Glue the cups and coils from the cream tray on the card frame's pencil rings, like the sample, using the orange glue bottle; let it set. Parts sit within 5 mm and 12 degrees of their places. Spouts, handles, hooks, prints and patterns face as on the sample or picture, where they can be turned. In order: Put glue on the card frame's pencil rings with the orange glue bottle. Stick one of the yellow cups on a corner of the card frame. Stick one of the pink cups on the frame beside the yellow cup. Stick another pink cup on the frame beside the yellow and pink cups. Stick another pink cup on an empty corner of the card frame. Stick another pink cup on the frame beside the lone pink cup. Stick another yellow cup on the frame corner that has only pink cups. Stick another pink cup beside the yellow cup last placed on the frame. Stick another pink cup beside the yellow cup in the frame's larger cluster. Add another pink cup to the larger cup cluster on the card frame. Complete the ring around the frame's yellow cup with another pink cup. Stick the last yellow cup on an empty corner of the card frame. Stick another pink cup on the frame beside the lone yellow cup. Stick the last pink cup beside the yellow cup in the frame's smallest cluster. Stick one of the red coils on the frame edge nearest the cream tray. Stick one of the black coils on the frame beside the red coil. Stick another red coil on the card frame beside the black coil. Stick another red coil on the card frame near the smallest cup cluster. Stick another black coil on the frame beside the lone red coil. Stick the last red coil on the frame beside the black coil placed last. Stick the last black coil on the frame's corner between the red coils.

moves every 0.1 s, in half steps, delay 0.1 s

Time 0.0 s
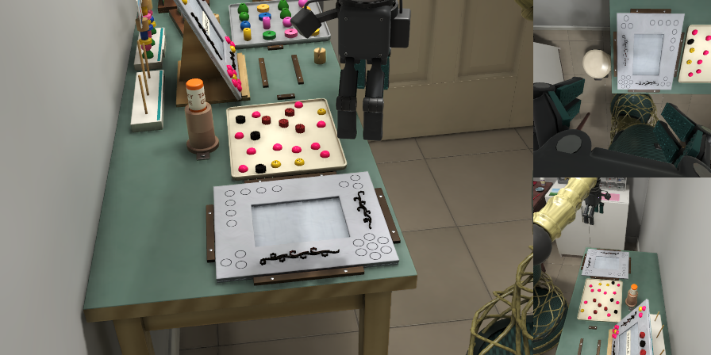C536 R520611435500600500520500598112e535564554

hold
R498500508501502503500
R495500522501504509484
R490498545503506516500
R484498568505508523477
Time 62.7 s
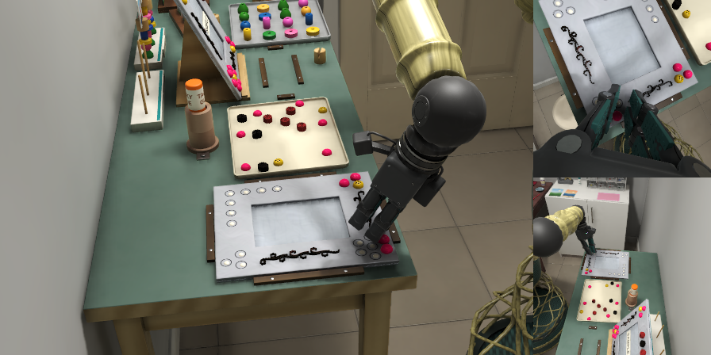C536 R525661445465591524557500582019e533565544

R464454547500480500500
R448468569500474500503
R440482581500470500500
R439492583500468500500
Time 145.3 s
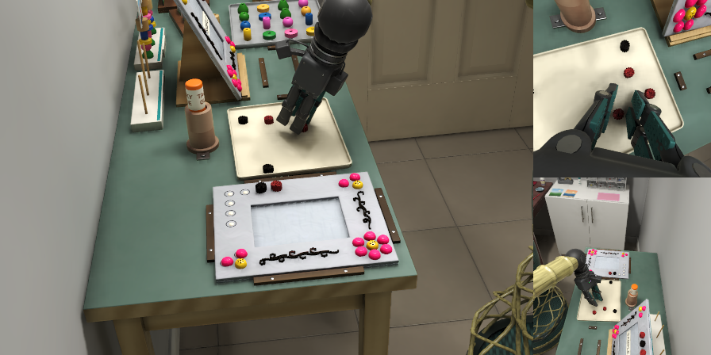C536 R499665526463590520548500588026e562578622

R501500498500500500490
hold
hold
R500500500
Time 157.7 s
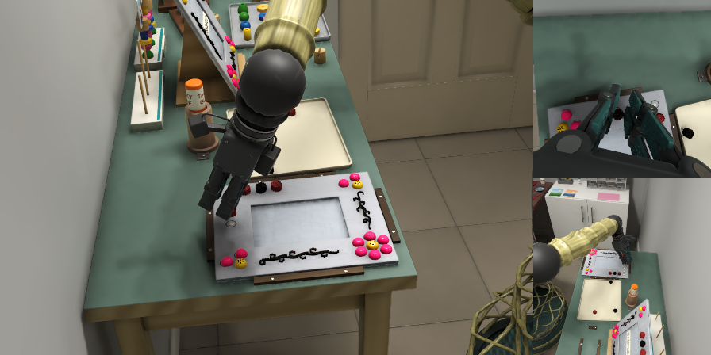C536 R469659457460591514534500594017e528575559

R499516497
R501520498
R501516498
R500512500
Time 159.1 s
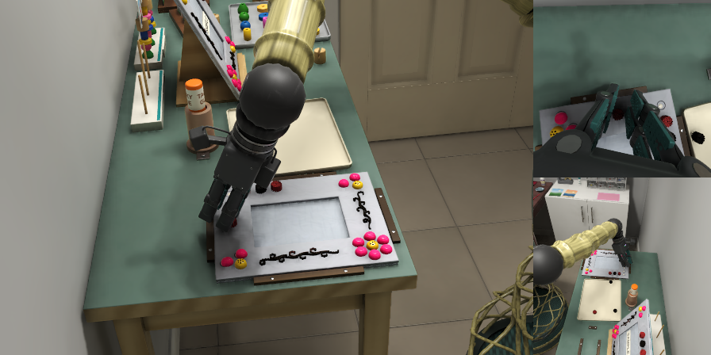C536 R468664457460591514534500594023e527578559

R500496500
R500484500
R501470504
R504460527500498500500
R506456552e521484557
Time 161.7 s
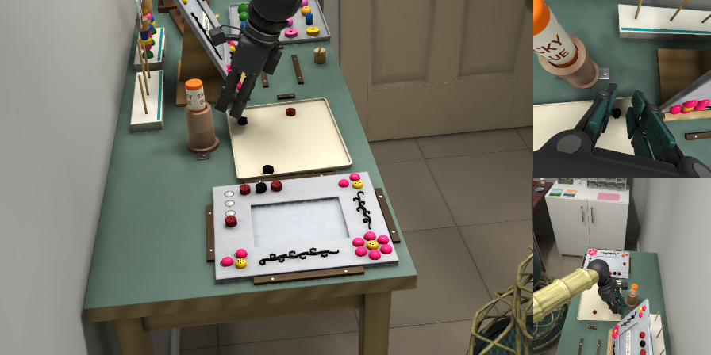C536 R470660535459591509522500598026e561585626

R499520497
R501518498
R501514498
R500510500
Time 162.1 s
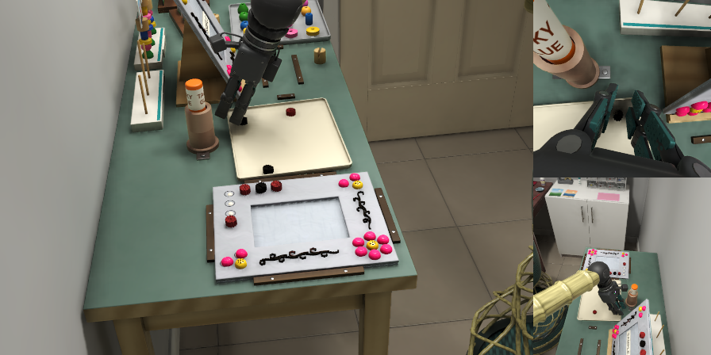C536 R469664534459591509522500598026e560586625

R500506500
hold
R500502500500500500490
hold
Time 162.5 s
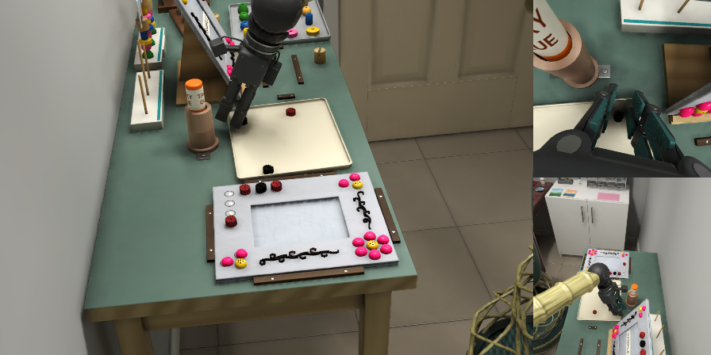C536 R469665534459591509522500598025e560587625

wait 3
R500502500500500500497
hold
hold
R500488500
R501474496
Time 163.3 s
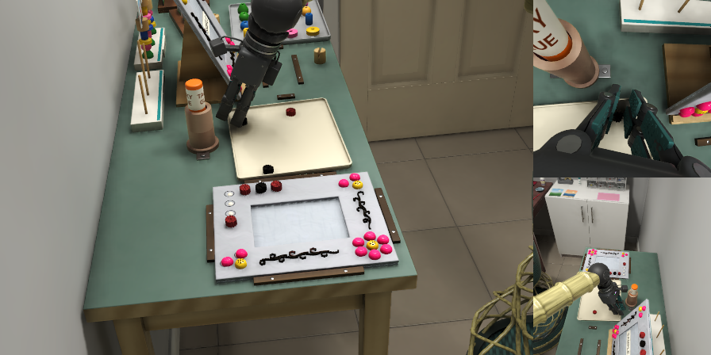C536 R469665534459591509522500598017e560586625

R507456484500504500500
R516448465500508500500e495472477
R519454435500512500500e475466454
R519468409500516500500e455462431
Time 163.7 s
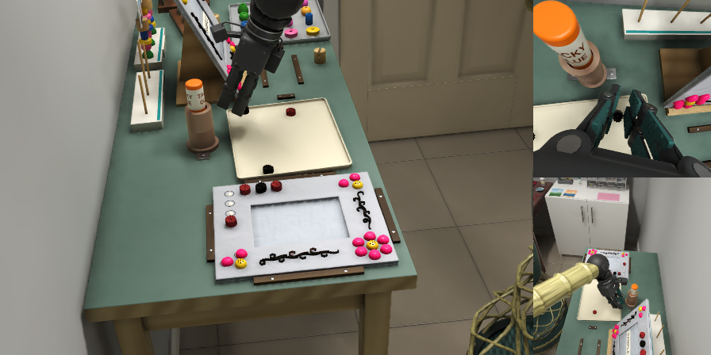C536 R472655527459591511527500596017e559581620

R509482396502518501500e443464412
R499492392500518500500
R492500394500518500500
R489500393500518500500
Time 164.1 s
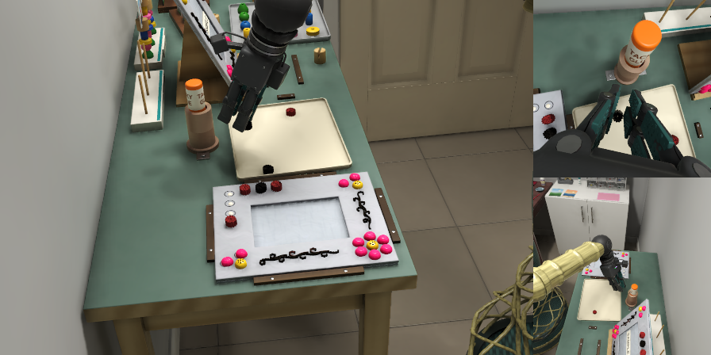C536 R473653504461591517540500592017e546574600

R487498393500518500500
R487498393500518500500
R486502394500518500500
R487506397500518500500e456506395
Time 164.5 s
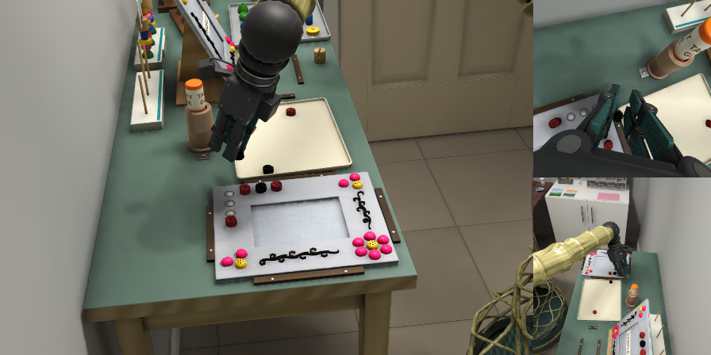C536 R470653481464591522552499585017e536571576

R487512410499516502500
R490520427499516502500
R496524454500514500500
R499524479500510500500
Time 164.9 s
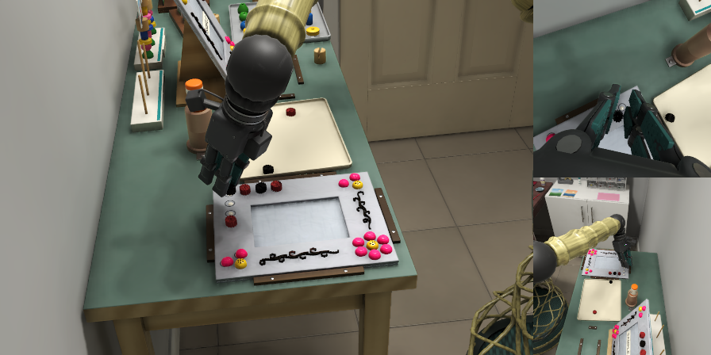C536 R468657465467591527562499578017e529573558

R499516496
hold
hold
hold
R497508501
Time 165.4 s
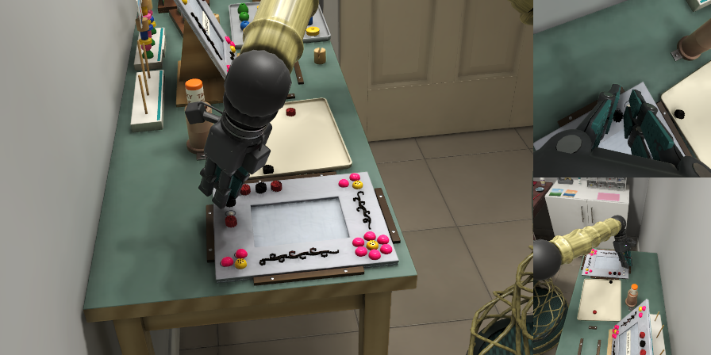C536 R468659465468591527564500577017e528574557

R497516501
R500520500
R500518500
R500514500
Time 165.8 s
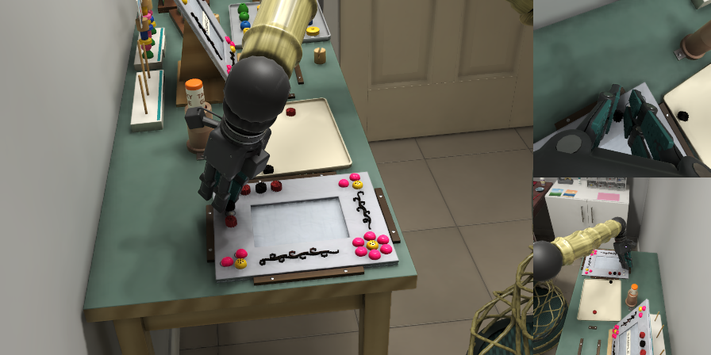C536 R468662465468591527564500577017e528576557

R500510500
hold
R503502499500500500504
hold
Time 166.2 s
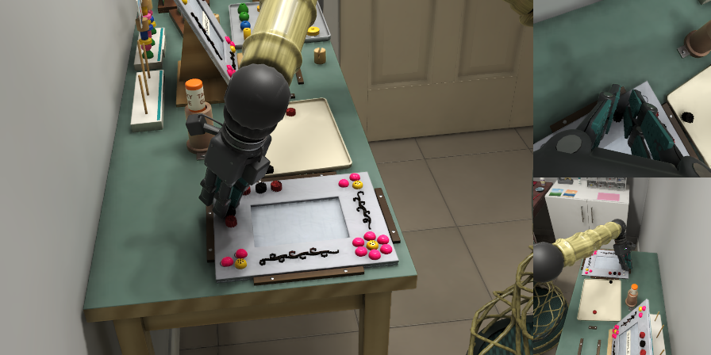C536 R468664465468591527564500577017e527577557

hold
hold
R500498500
R500486500
R499472502
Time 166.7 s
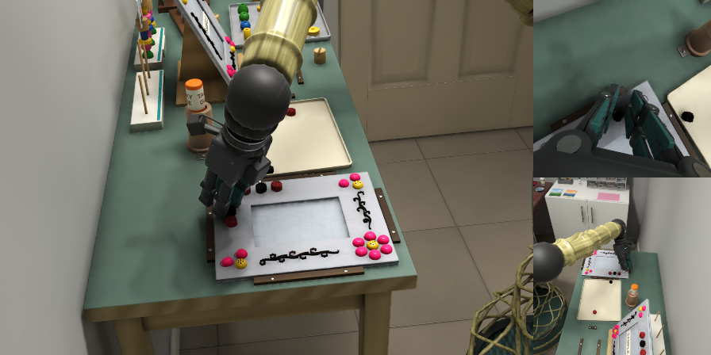C536 R468664465468591527564499577022e528576557

R505456516
R512448533
R522454562500502500500
R531468586500502500503
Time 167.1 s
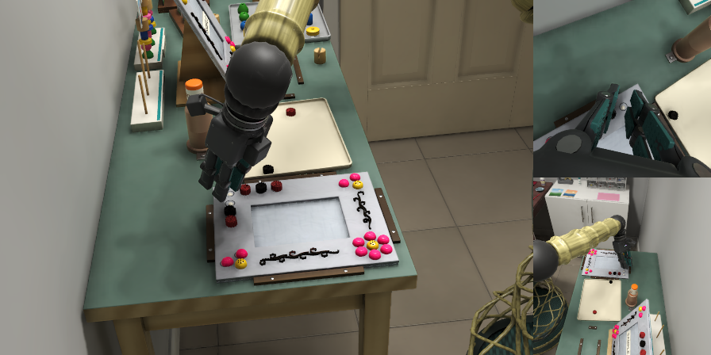C536 R470654470467591527564500577022e532571565

R535484600500502500500
R535492604
R534498602500502500500
R534500602e547504595
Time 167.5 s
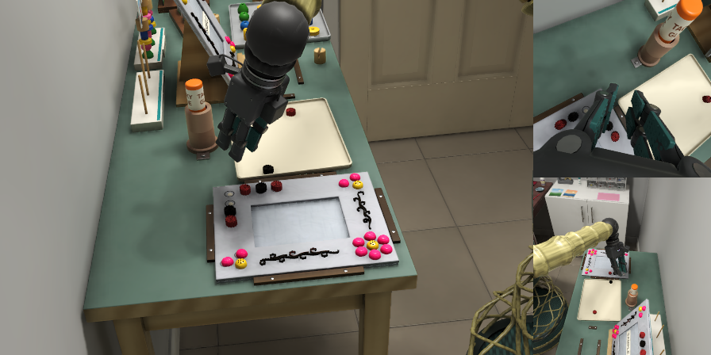C536 R477651491467590527564500576025e542568585

R536500602501502498500e549508594
R536502602501504498500e554508591
R536500602e559506589
R536500602e563510586
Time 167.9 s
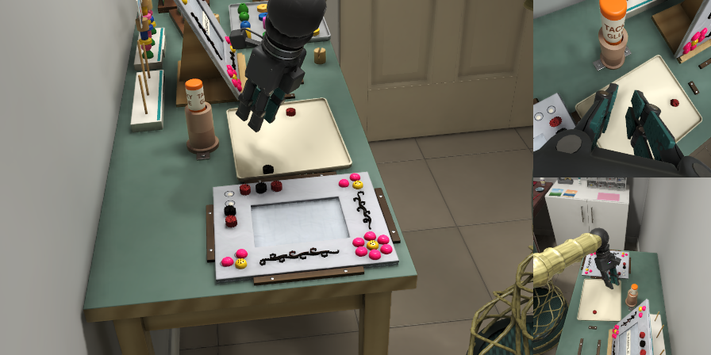C536 R484651513468591527566501575025e554569606

R534504602501502498500e563514584
R533514597e561520577
R528524581e550524565
R524534562502504501500e536526550
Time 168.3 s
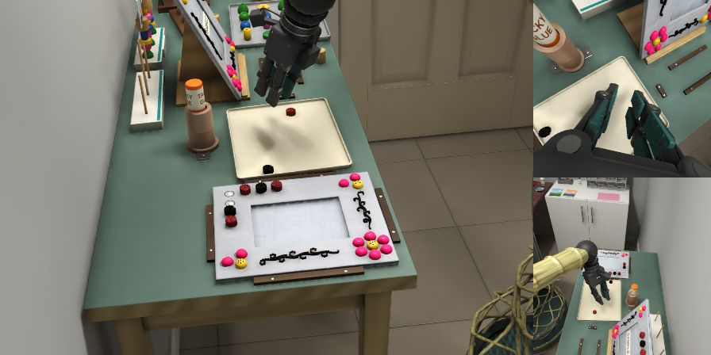C536 R492653535468591527566501575025e567574623

R514534536
R505530516
R501518504501500498500
hold
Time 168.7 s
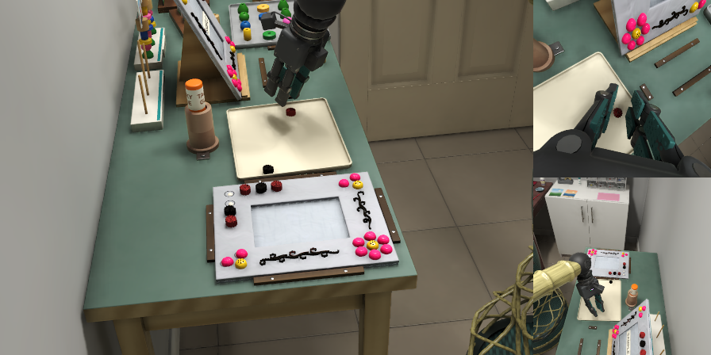C536 R494660542468590529567500574025e569577627

hold
R501498498
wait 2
R501508498
R501516498
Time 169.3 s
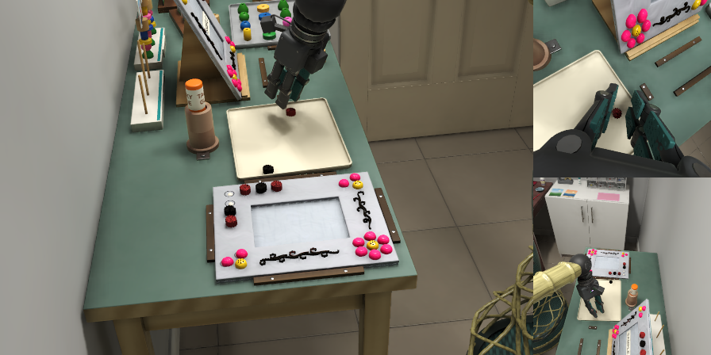C536 R494660542469591528567500574025e569577627

R498520499
R498518499
R500514500
R500508500
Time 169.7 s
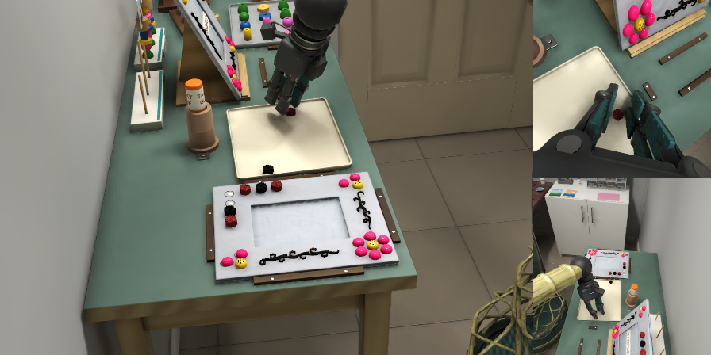C536 R494664542469591528567500574025e567579627

R500504500
hold
R501502498500500500491
hold
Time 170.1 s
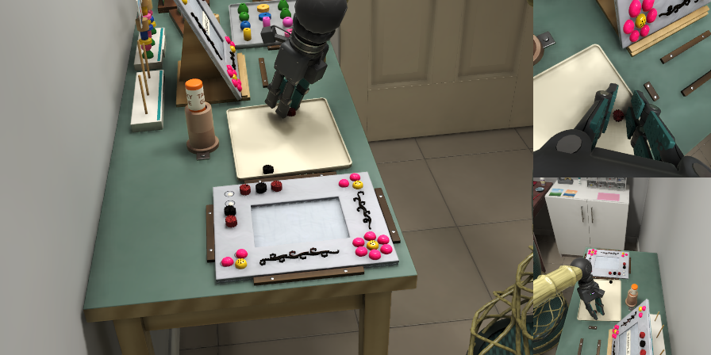C536 R494665542469591528567500574024e567579627

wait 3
R500500500500500500497
hold
hold
R500486500
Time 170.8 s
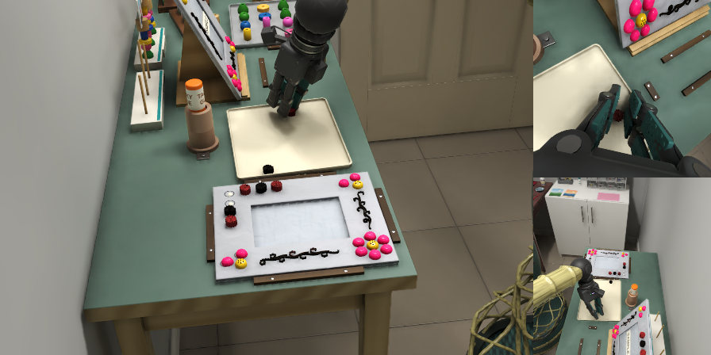C536 R494665542469591528567500574017e567579627

R499468497
R495448484
R488440465e490472474
R476448433e464472448
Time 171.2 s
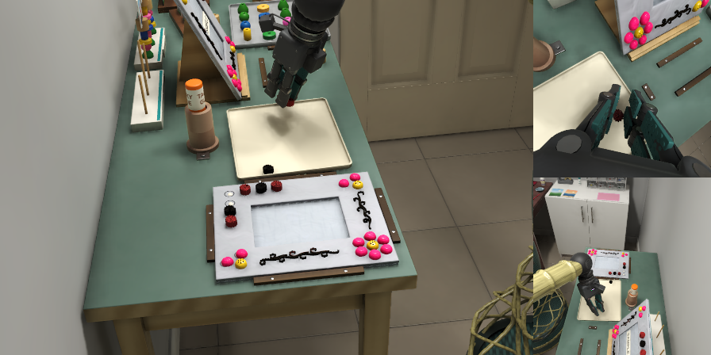C536 R493656538469591528567500574017e567574624

R464466410500498500500e443472424
R459484394e431478410
R459494392500498500500e429484407
R459500392500498500500e432492406
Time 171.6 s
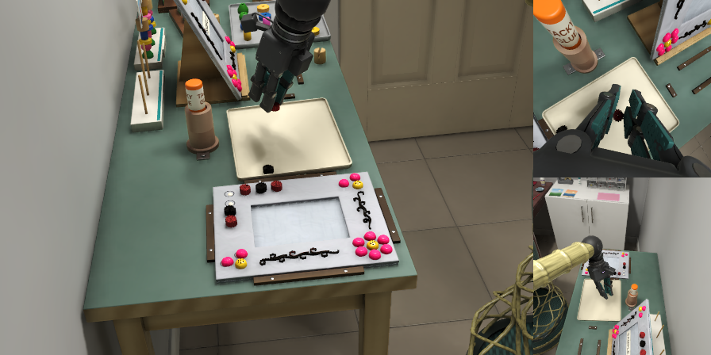C536 R485651517469591528567500575017e554569606

R459500394
R459500392499496502500
R459500392
R459504394
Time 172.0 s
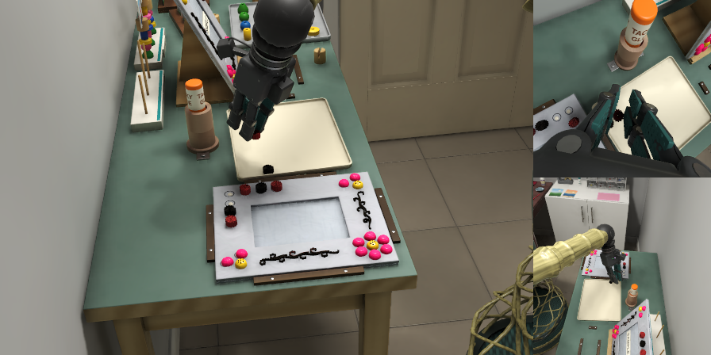C536 R476651494468591528565499576017e541568585

R460508397499498502500
R465518407499496502500
R472528424e463526433
R481532454
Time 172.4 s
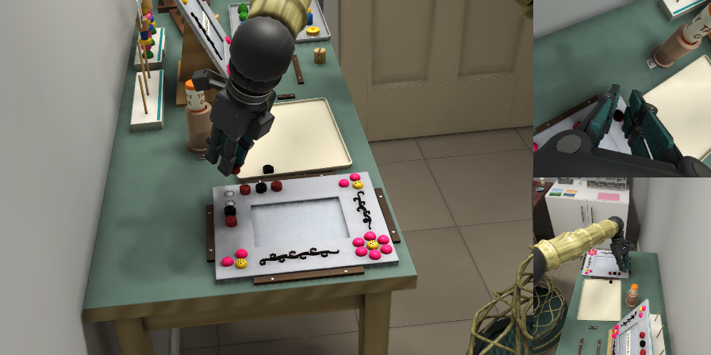C536 R469655474468591528564499577017e532572566

R490530480
R496518494
R499504497500498500500
hold
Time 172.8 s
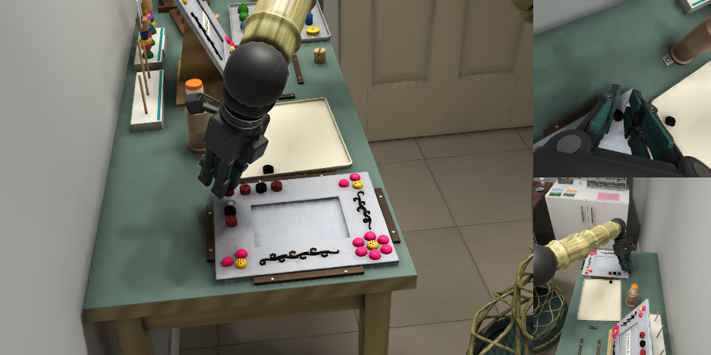C536 R467659471468591527564500577017e530574563

hold
R501508503
R503518503
R502520501
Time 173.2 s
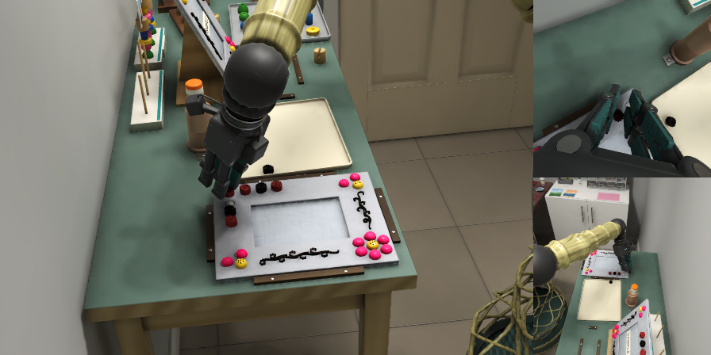C536 R468661471468591527564500577017e529575563

R500518500
R500514500
R502510501
R503506499
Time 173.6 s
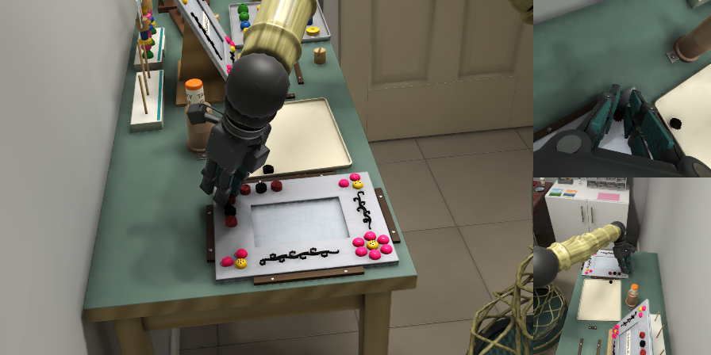C536 R468664472468591527564500577017e529576563

R501502498500500500504
hold
R500502500
hold
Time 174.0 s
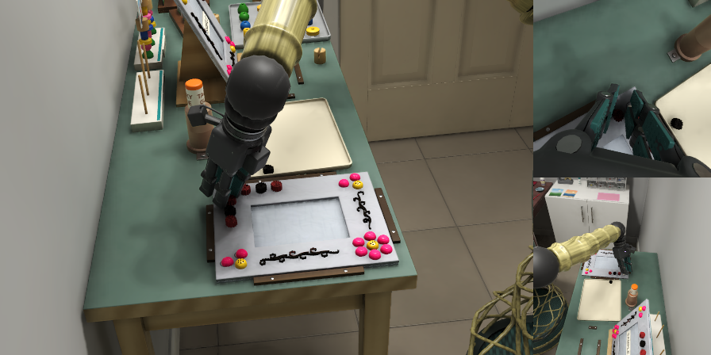C536 R468664471468591527564500577022e529576563

R500498500
R500486500
R501472503
R515460520500506500500
R529456541500514500500
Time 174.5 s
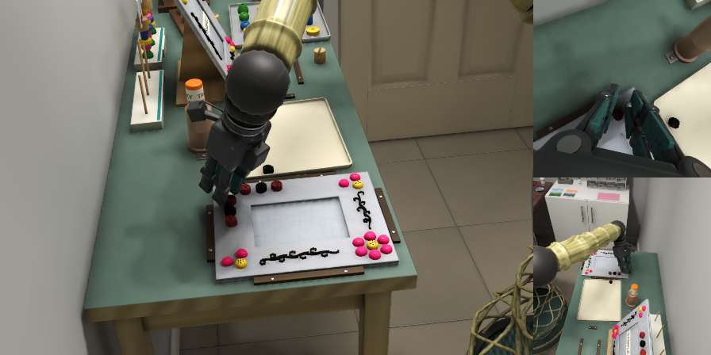C536 R468660472468591527564500577022e531573564

R545468567500524500500
R557486584500532500503
R556504581500536500500
R547516568500536500500
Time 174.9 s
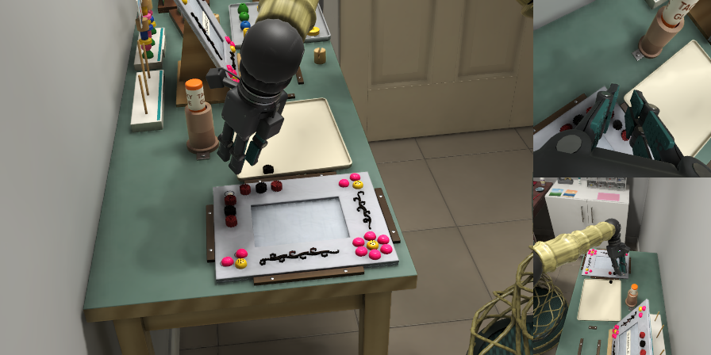C536 R478655487473591532577500564025e538568576

R532524544501528498500
R518526523501520498500
R508518509
R501506503503504499500
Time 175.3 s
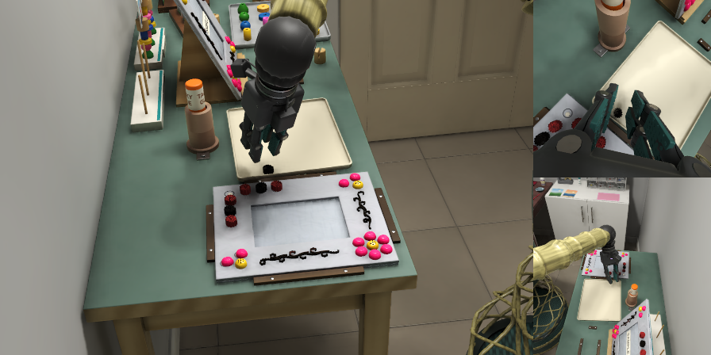C536 R484660495479591537587500548025e539568579

hold
R501498498500500500500
R501500498500502500500
R501508498500514500500
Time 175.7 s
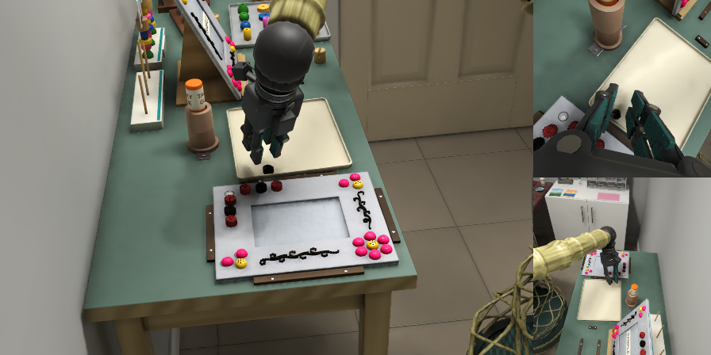C536 R484660495480591537588500548025e539568579

R501518496500524500500e487512487
R501522496500518500500
R500520500
R502514501
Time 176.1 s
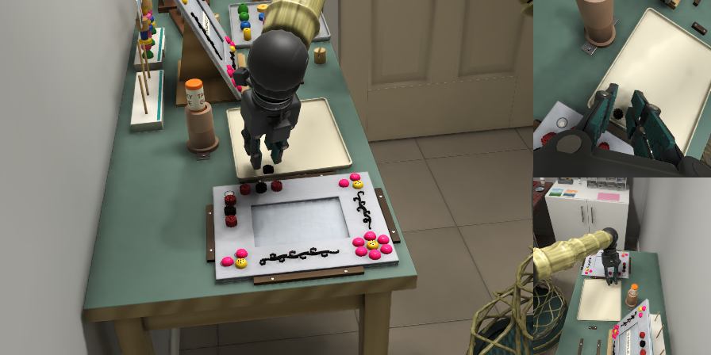C536 R484664495485591539593500537025e536570577

R500510500
hold
R500502500
R500500500500500500491
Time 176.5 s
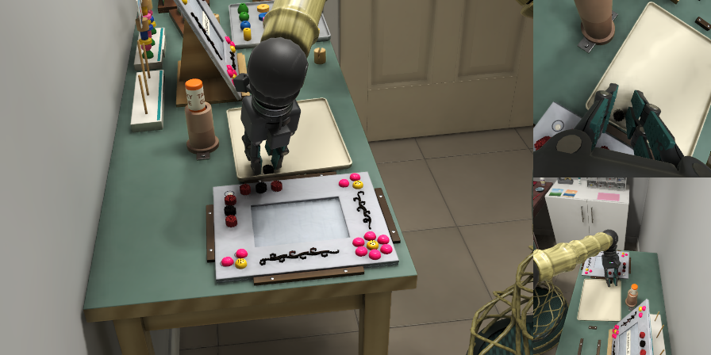C536 R484665495485591539593500537025e536571576

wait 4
R500500500500500500497
R500500500500500500497
R500500500500500500497
hold
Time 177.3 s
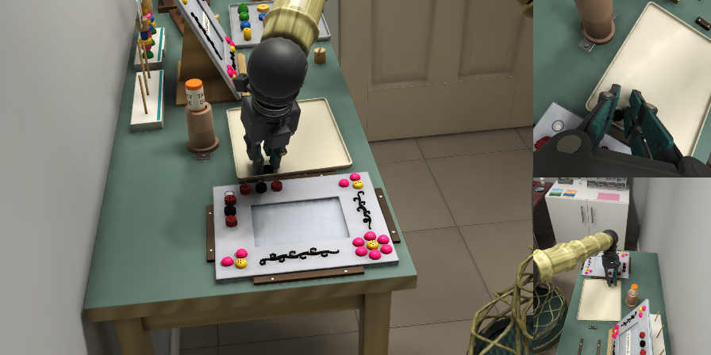C536 R484665495485591539593500537018e536571577

hold
R502492501
R500482500
R497468497500494500500
R490460491500486500500
R475462473500476500500
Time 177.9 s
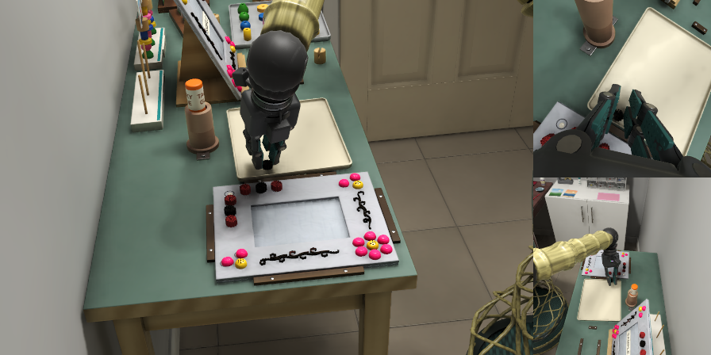C536 R484661495483591539592500540018e538569577

R457470457500470500500
R446486447500466500500
R444498446500464500500
R453506451499464502500
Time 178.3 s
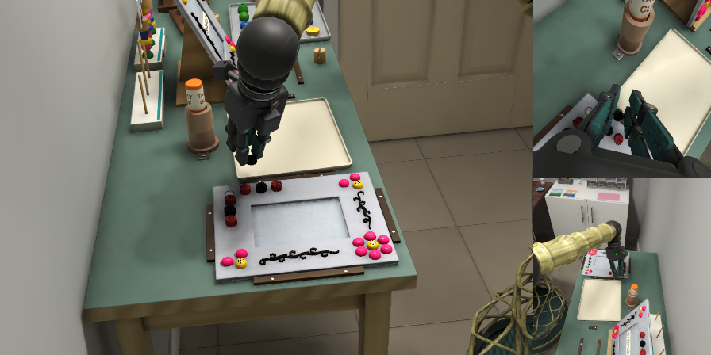C536 R474656485476591534581499559018e534570571

R462512460499466502500
R476516475499472502500
R487516487500482500500
R495510496500490500500
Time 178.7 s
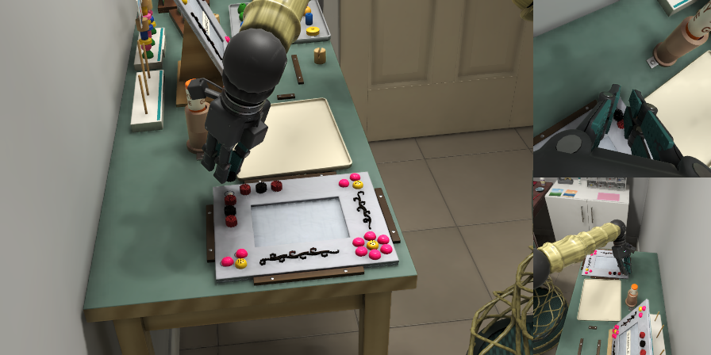C536 R467658478468591528566499575018e532573568

R499504497
R500500500
hold
R500500500
R500508500
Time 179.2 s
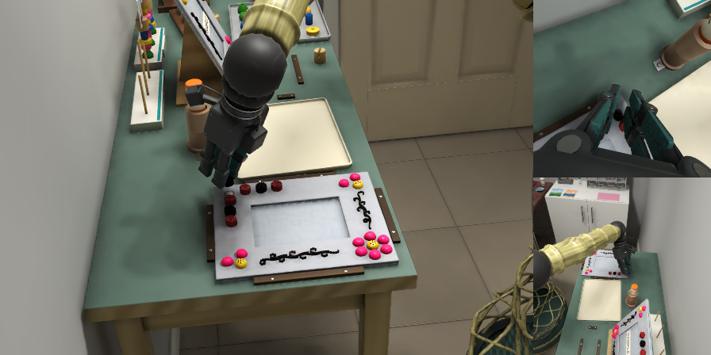C536 R467659478468591527564499577018e532574568

R500516500
R500520500
R501516498
R501512498
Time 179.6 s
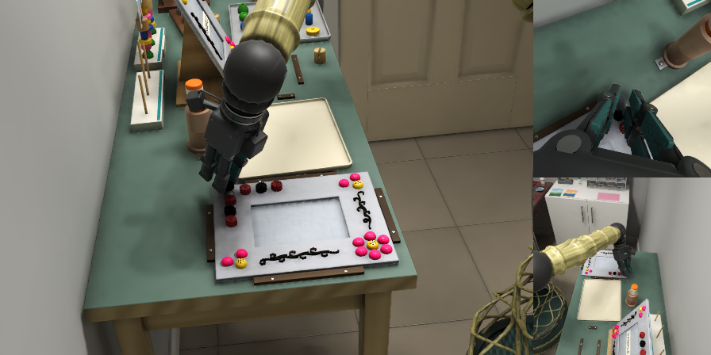C536 R467662478468591527564499577018e531575568

R500510500
hold
R502502501500500500505
hold
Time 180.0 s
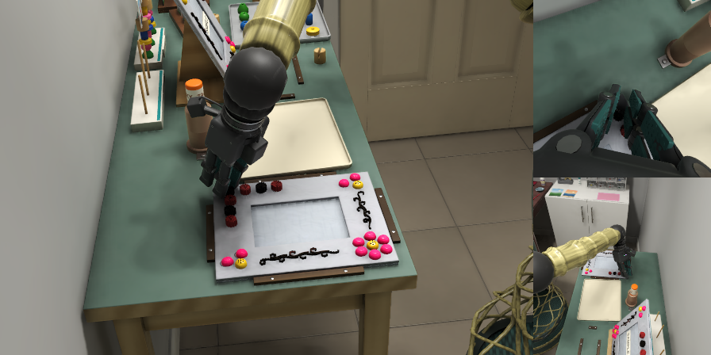C536 R467664478468591527564499577018e530576568

hold
hold
R501498498
R501484498
R503468499
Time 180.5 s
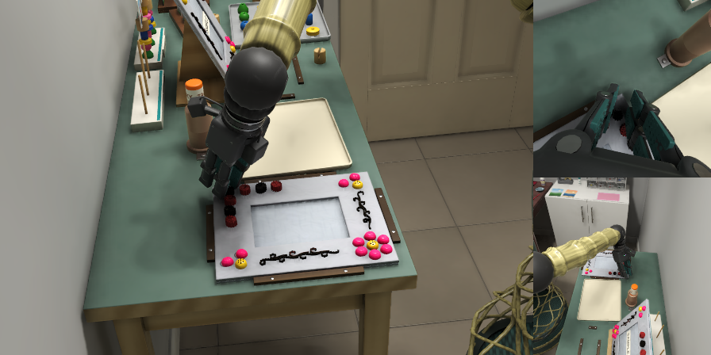C536 R467664478468591527564499577023e531575568

R515448492498496499500
R533434483497492497500e519474513
R561436469496488494500e519474513
R581446457494484492522
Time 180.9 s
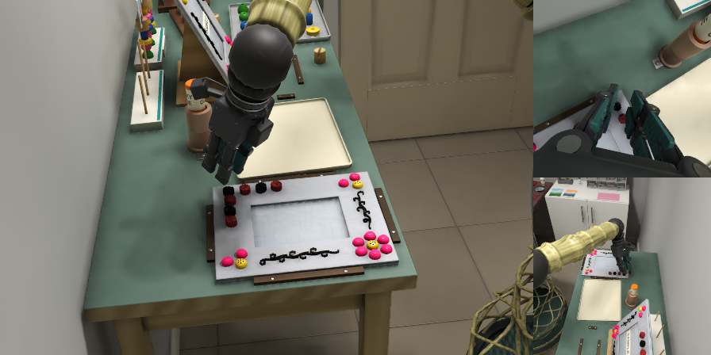C536 R472652475468591524560500580023e534570570

R592456450494482492500
R596464449495482490540
R599468448495482490529
R596468449495482490526
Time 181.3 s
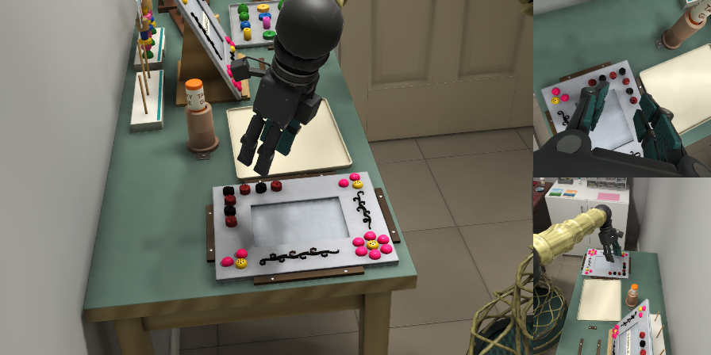C536 R492643465471594517549500587068e538564570

R589472453495482488500
R577476458495482488533
R557484468495486490500
R538488479496490492500
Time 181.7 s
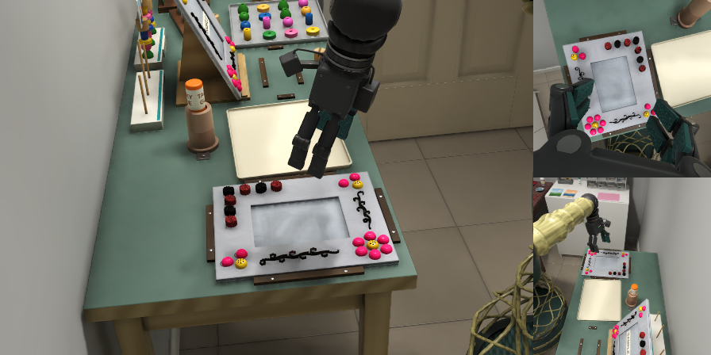C536 R510637456476596510537500593110e539562568

R518496489
hold
hold
hold
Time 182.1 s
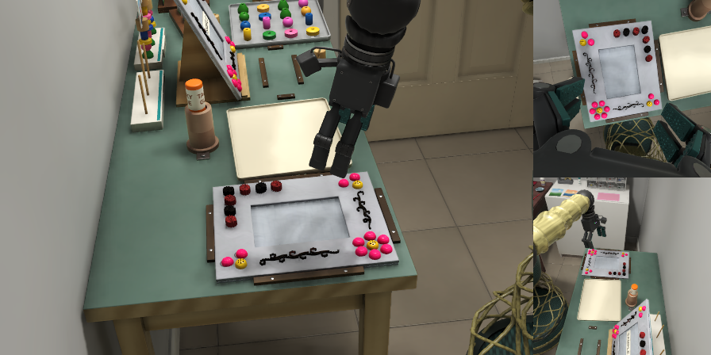C536 R513636454478597508535500594112e539562568

hold
hold
hold
hold
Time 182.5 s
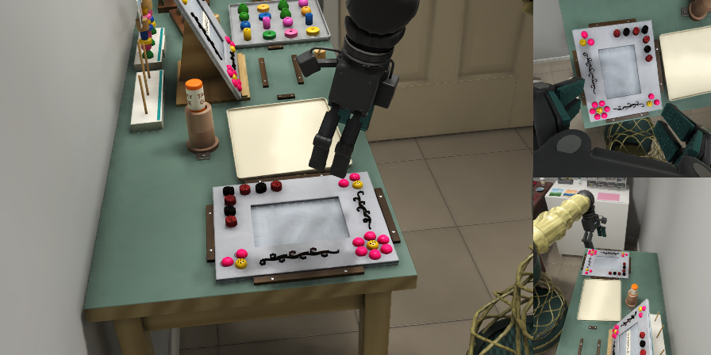C536 R513636454478597508535500594112e539562568

hold
hold
hold
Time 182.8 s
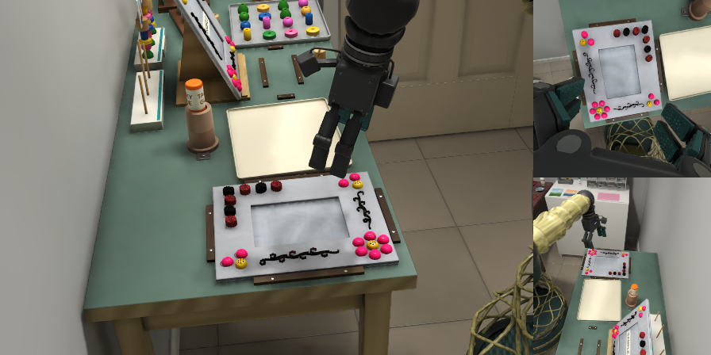C536 R513636454478597508535500594112e539562568

hold
hold
hold
hold
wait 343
done
